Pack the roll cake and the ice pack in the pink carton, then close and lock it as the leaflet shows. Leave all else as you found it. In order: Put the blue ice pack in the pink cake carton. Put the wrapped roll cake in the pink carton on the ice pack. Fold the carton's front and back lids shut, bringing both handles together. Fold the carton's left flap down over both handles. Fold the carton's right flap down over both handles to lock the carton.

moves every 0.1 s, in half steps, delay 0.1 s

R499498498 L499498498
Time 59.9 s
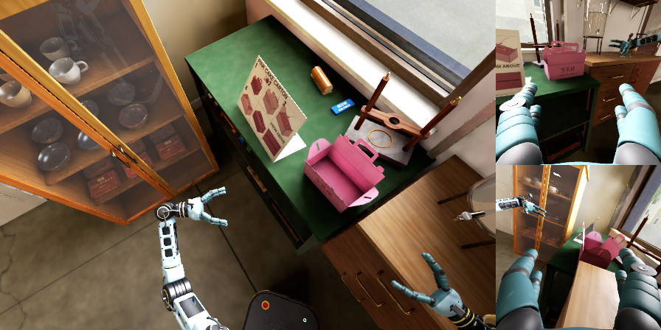C565 R616715255437507577572469562112t519434631i519566631m481566631r481434631e638687141 L461726313599511509510496401112t519566631i519434631m481434631r481566631e419744236

R499496498 L499496498
R499488498e501490502 L499488498e500490500
R499478498e501478502 L499478498e500478500
R499466498e501466502 L499466498e500464500
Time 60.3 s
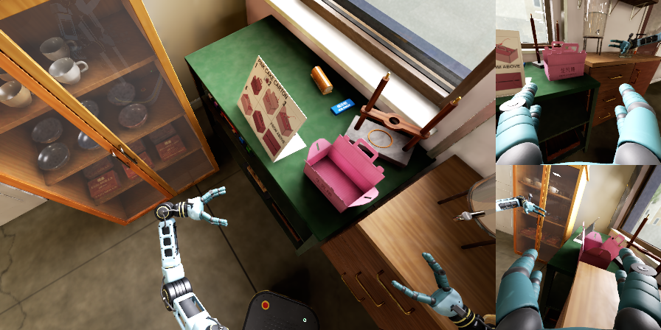C565 R616713255437507577572469562112t519434631i519566631m481566631r481434631e638685141 L461724313599511509510496401112t519566631i519434631m481434631r481566631e419742236

R499454496e500458500 L499454496e500456500
R499444498e499452498 L499444496e501450502
R501440497e499448498 L499440498e501448502
R501442497e500448500 L499440498e499446503
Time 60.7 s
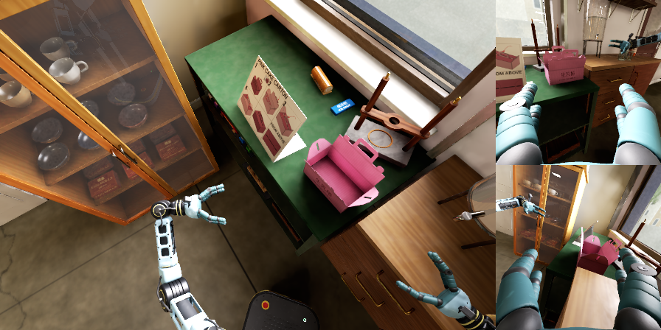C565 R616703255437507577572469562112t519434631i519566631m481566631r481434631e638677141 L461715313599511509510496401112t519566631i519434631m481434631r481566631e419734237

R499446498e500450500 L501446497e501448502
R499448498e501450502 L501448497e500448500
R499448498e501450502 L499448498e500450500
R499450496e501452502 L499450498e501452502
